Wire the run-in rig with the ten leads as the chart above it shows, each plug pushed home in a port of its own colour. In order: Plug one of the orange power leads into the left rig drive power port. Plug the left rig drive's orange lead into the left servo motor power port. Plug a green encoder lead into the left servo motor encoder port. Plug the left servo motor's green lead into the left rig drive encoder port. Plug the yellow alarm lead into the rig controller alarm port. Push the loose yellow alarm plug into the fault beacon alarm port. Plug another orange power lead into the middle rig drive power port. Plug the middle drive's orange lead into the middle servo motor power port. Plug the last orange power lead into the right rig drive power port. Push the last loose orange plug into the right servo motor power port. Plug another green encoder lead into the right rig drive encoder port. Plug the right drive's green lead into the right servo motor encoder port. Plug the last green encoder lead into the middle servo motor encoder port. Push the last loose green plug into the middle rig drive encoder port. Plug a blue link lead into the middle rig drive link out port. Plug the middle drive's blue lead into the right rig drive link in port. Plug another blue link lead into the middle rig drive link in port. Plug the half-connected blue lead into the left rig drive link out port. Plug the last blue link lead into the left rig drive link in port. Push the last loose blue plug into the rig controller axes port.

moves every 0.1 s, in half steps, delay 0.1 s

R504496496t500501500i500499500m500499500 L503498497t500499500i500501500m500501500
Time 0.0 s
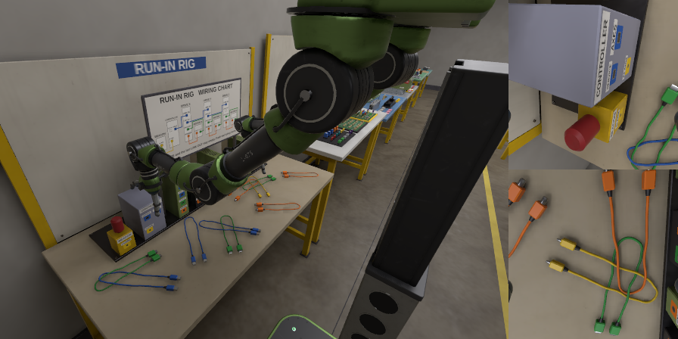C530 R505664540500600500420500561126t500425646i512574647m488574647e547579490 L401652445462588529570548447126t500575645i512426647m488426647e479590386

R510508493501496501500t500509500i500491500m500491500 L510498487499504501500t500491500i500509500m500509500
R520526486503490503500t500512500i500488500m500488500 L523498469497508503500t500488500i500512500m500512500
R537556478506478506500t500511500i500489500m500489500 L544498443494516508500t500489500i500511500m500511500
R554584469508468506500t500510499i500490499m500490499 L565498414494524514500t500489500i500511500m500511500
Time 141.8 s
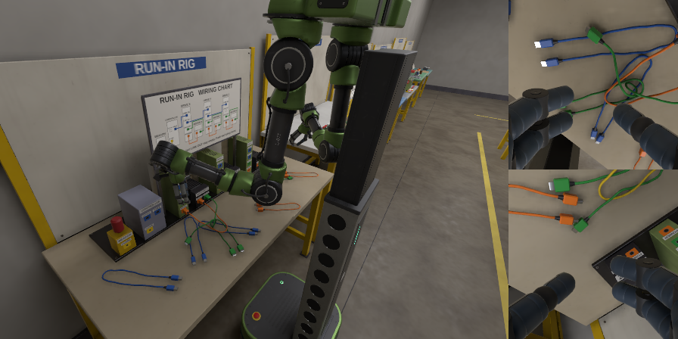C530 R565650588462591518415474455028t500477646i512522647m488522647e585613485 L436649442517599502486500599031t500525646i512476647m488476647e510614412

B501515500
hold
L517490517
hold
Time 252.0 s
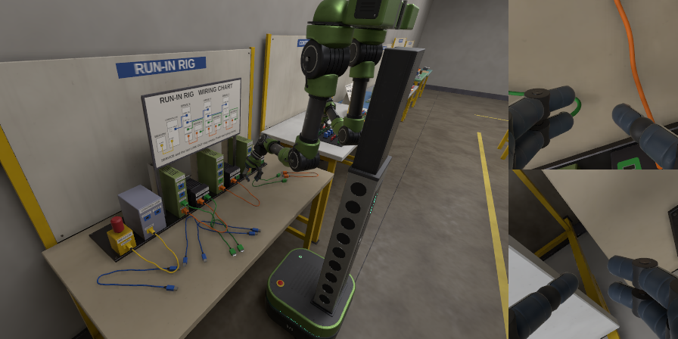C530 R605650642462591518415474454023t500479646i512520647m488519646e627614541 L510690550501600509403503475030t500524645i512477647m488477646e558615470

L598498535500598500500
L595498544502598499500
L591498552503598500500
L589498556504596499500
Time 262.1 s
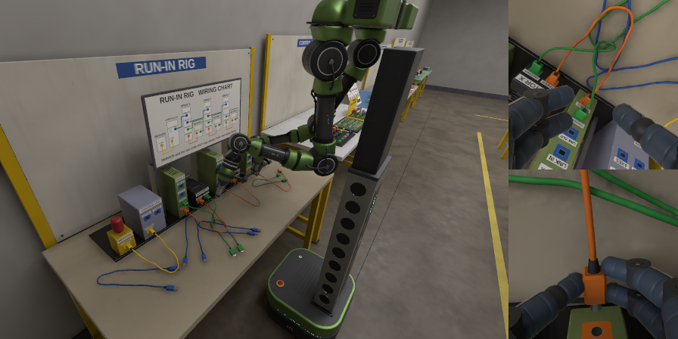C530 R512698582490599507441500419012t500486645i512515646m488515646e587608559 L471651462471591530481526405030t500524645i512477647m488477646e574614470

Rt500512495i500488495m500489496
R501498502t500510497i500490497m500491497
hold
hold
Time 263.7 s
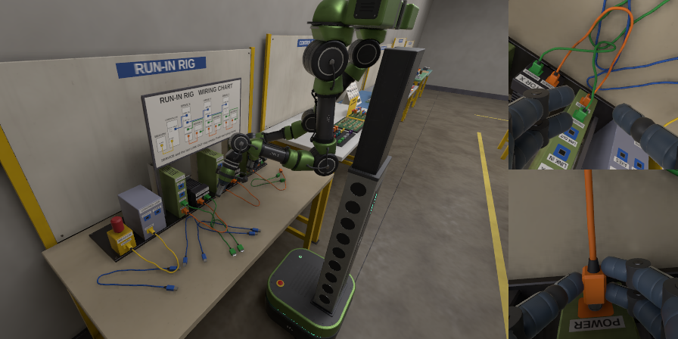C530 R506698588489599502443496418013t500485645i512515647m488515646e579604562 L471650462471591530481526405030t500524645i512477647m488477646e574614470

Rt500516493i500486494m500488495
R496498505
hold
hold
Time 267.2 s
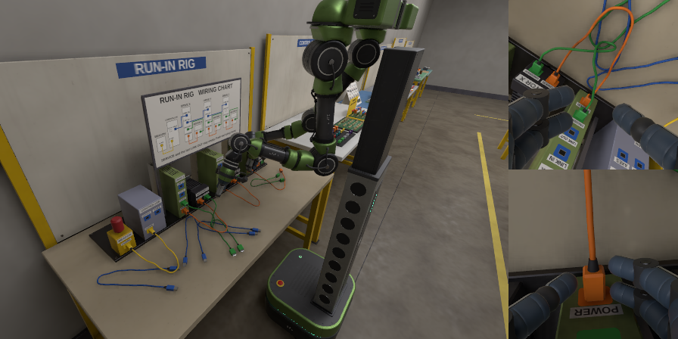C530 R507694588489599503443496418025t500478645i512521647m488520646e583606562 L471651462471591530481526405030t500524645i512477647m488477646e574614470

R592486517504540505500
R619496543506564508500
R639500564504580509500
R648498572502588509500t500499500m500501500
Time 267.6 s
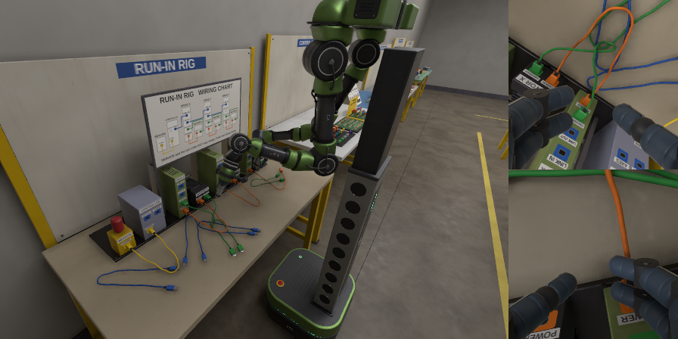C530 R522693592487599509423495437025t500478645i512521647m488520646e598612562 L471651462471591531481526405030t500524645i512477647m488477646e574614470

R653490576498590507500
R652486577495590504500
R644490573496580498500
R629500566496564491500
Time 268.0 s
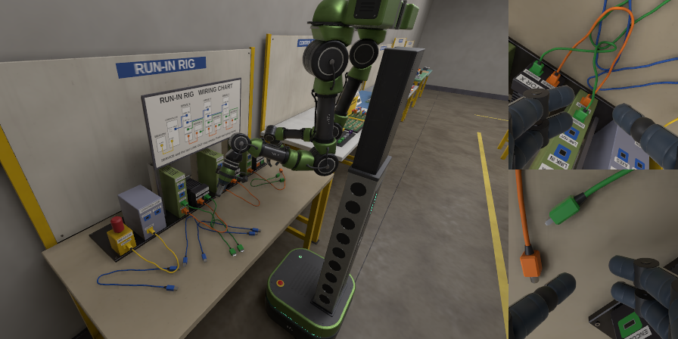C530 R546691604489599513403491479027t500477645i512521647m488521646e613615562 L471650462471591530481526405030t500524645i512477647m488477646e574614470

R596520549496542485500
R560536530497522482500i500501500
R529534516
R512520506
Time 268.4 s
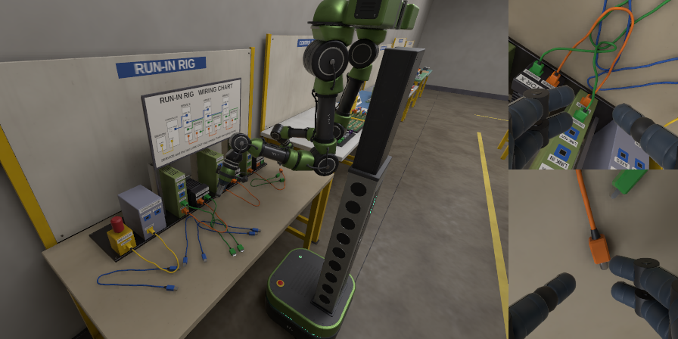C530 R558695611498599512400499498027t500477645i512521647m488521646e613615563 L471651462471591530481526405030t500524645i512477647m488477646e574614470

hold
hold
hold
hold
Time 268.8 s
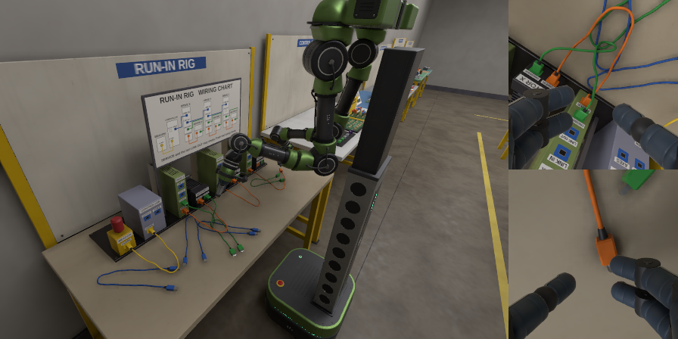C530 R559696611500599512400500498027t500477645i512522647m488521646e613615563 L471651462471591530481526405030t500524645i512477647m488477646e574614470

R492500493500488500500
R483502488500476500500
R479510485500468500500
R482522486500470500500
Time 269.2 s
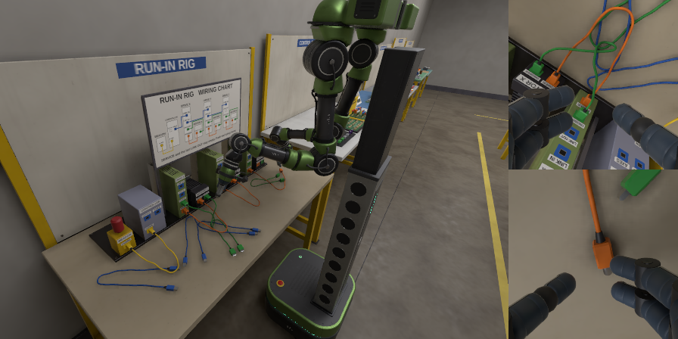C530 R557697610499599512401500489027t500477645i512522647m488521646e613615563 L471651462471591530481526405030t500524645i512477647m488477646e574614470

R490534490500478500500
R496542495
R499544498
R500542500t500504500i500495499m500496500
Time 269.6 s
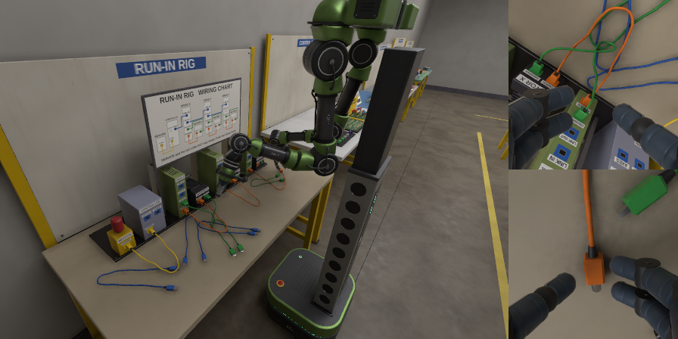C530 R555703609498599512402500479027t500477645i512522647m488521646e611614563 L471651462471591530481526405030t500524645i512477647m488477646e574614470

R502532499i500494499m500495500
Rt500504500i500494500
R502508499t500504500i500495500m500495500
Rt500504500i500496500m500495500
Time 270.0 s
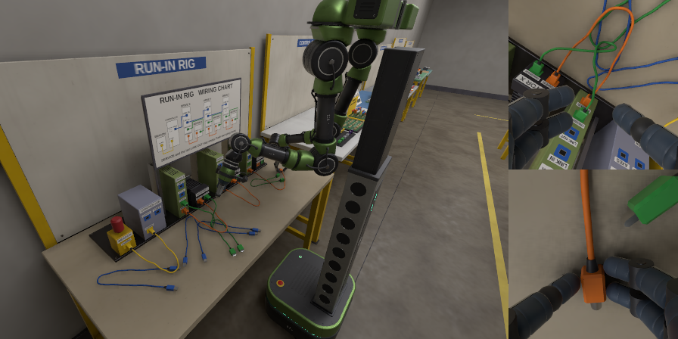C530 R555707609498599512402500479017t500482645i512516647m488516646e609614564 L471651462471591530481526405030t500524645i512477647m488477646e574614470

Rt500504500i500495500m500495500
Rt500502499i500498499m500498499
Rt500509496i500493497m500494497
Rt500515493i500489495m500489495
Rt500517493i500487495m500488495
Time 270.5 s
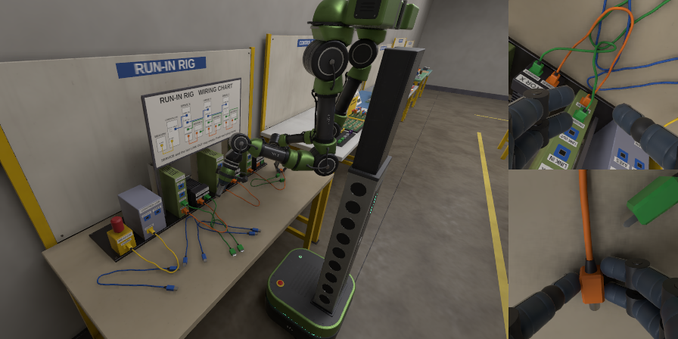C530 R555707609498599512402500479014t500484645i512514646m488514646e609614564 L471651462471591530481526405030t500524645i512477647m488477646e574614470

Rt500515493m500488495
R502490499501500502500t500510496i500491497m500492497
R502474499501500504500
R502456499t500509497
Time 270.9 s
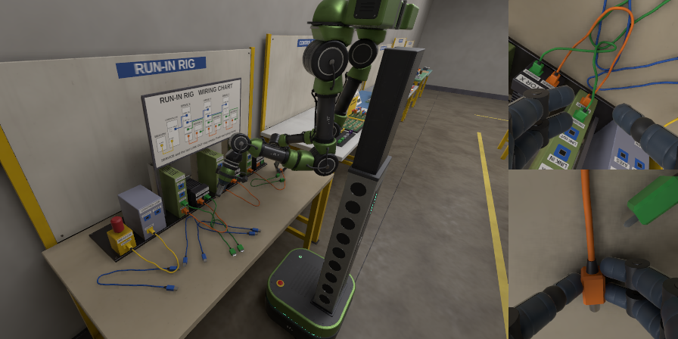C530 R555706609497599512402500479013t500485644i512514646m488514646e610614564 L471651462471591530481526405030t500524645i512477647m488477646e574614470

R502444499500500507500
R502438499500500507500
R502436499502500509500
R500436497500500507500
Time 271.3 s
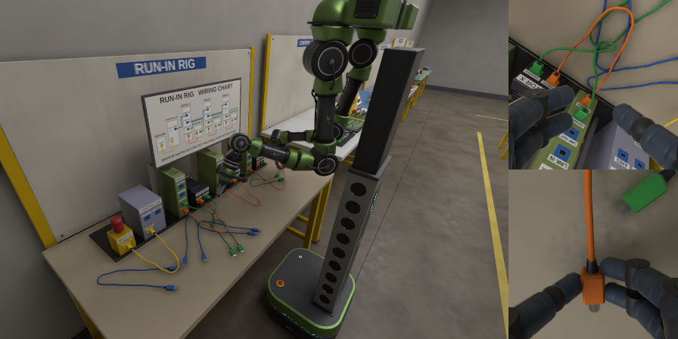C530 R555698609494599512402496479013t500484644i512514646m488514646e615615561 L471651462471591530481526405030t500524645i512477647m488477646e574614470

R496436498502500509500
R490438493501494504500
R479440488500480503500
R462452479500458497500
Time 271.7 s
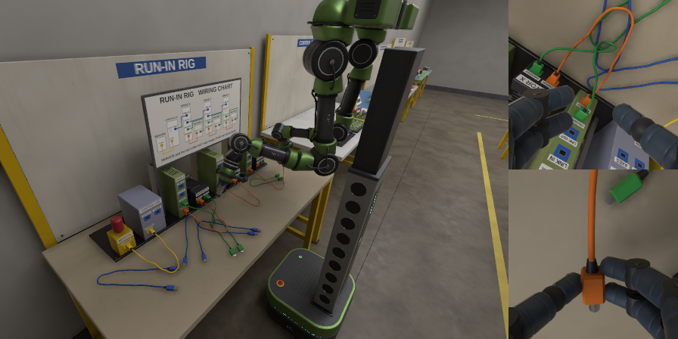C530 R554688608490599513403493478013t500484644i512514646m488514646e618615560 L471651462471591530481526405030t500524645i512477647m488477646e574614470

R438472466499436496500
R423504460501418494500
R418542456501408494500
R419566468501414494500
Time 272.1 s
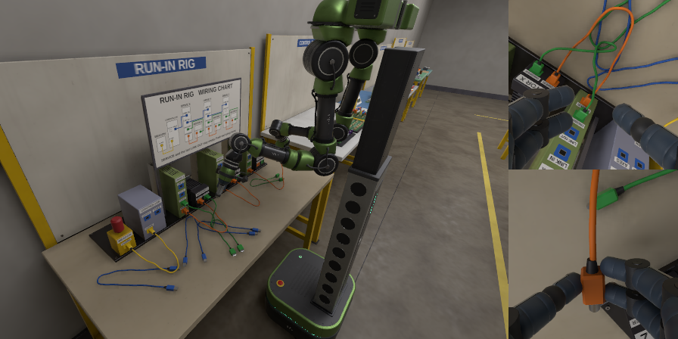C530 R544685603489599509415495447013t500484644i512514646m488514646e615615560 L471651462471591530481526405030t500524645i512477647m488477646e574614470

R418576484499430496500t500511496i500489496m500490496
R422564506500452497500t500513495i500488495m500489496
R431544521500474500500t500515494i500487495m500488495
R451522524
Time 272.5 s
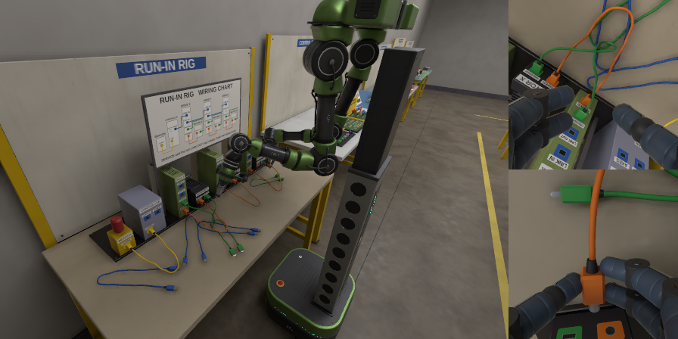C530 R531696601489599505440497420013t500484644i512514646m488514646e604613562 L471651462471591530481526405030t500524645i512477647m488477646e574614470

R471508519
Rt500514494
Rt500509497i500491497m500492497
hold
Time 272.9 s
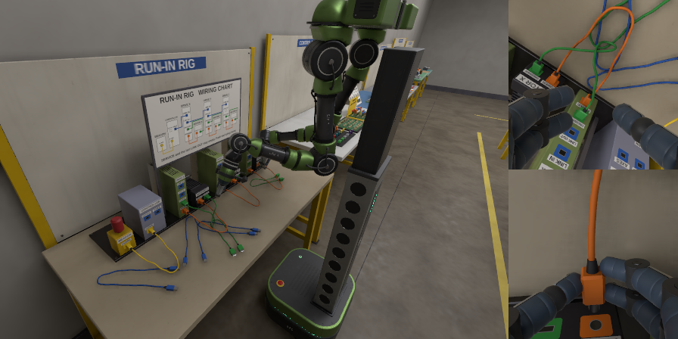C530 R526698604489599504442497418012t500485644i512514646m488514646e600612564 L471651462471591530481526405030t500524645i512477647m488477646e574614470

hold
hold
R495498504500498500500
R489498508497496500500
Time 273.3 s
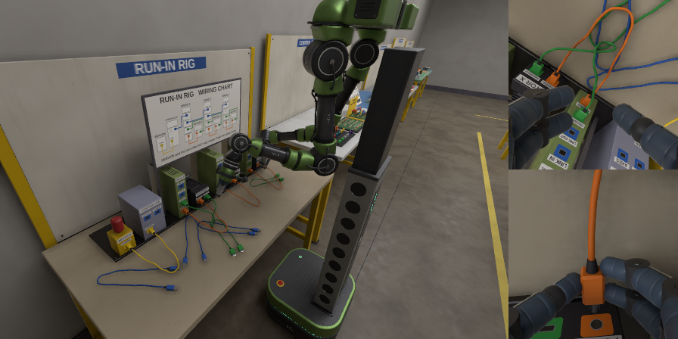C530 R526698604489599504442497418013t500484645i512514646m488514646e600612564 L471651462471591530481526405030t500524645i512477647m488477646e574614470

R487498512
R485498514496496498500
R487498512
R486498511
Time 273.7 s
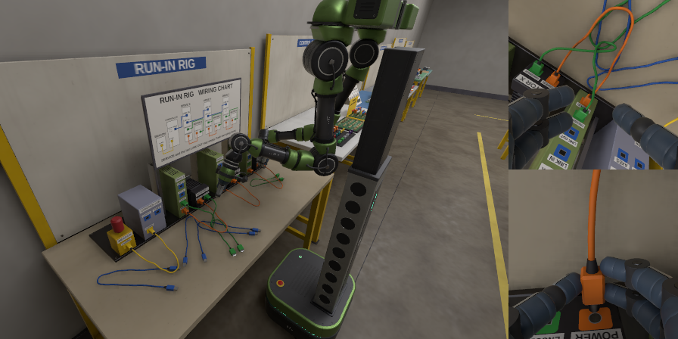C530 R524698606489599503444496417013t500484645i512514646m488514646e597611565 L471651462471591530481526405030t500524645i512477647m488477646e574614470

R487498510
R487498510
R488498511
R490498510
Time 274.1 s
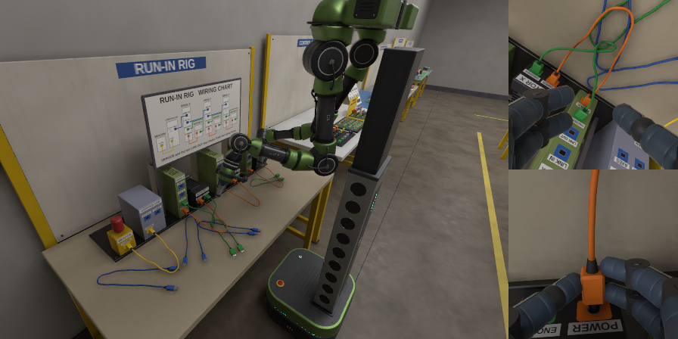C530 R522698607490599502444496417013t500484645i512514646m488514646e594610567 L471651462471591530481526405030t500524645i512477647m488477646e574614470

R490498507t500511496i500490496m500491497
Rt500512495i500488495m500490496
R494498505t500514495i500487495m500489496
Rt500514494i500486494m500488495
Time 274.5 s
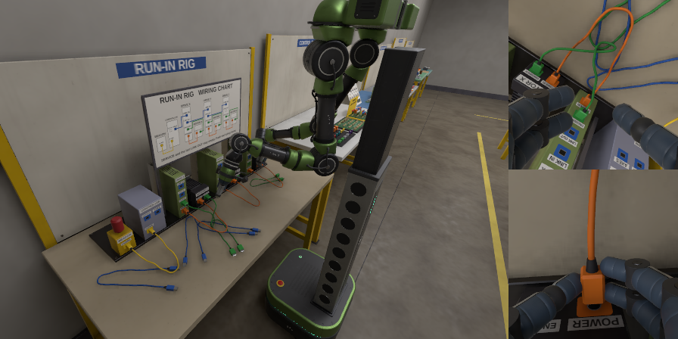C530 R521698608490599502444496417013t500484645i512514646m488514646e593609567 L471650462471591530481526405030t500524645i512477647m488477646e574614470

hold
hold
R490496507
R486496511
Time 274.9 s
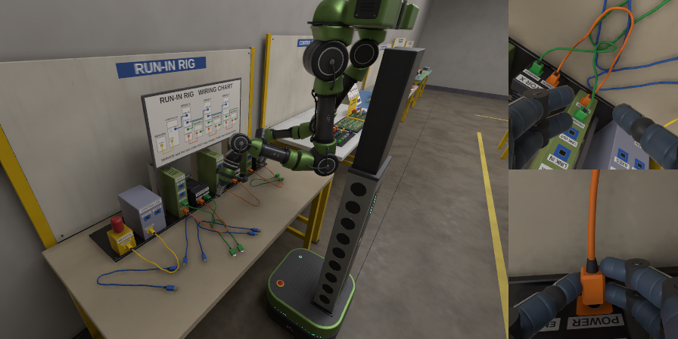C530 R521698608490599502444496417012t500485644i512514646m488514646e592609567 L471651462471591530481526405030t500524645i512477647m488477646e574614470

R481498514
R478496517
hold
R481496514t500515494i500487495
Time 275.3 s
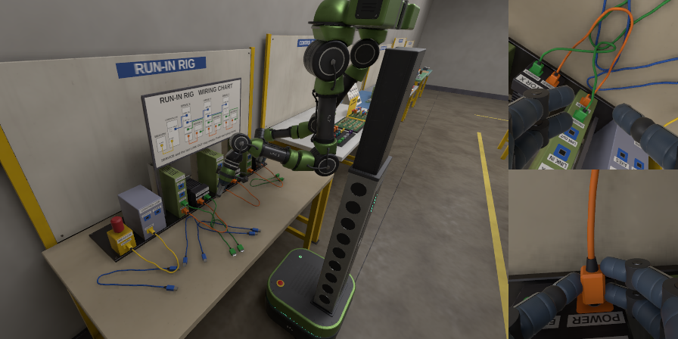C530 R519698609490600502444496417012t500485644i512514646m488514646e590608568 L471650462471591531481526405030t500524645i512477647m488477646e574614470

R492498506
R500496500
R503496498
R506498495
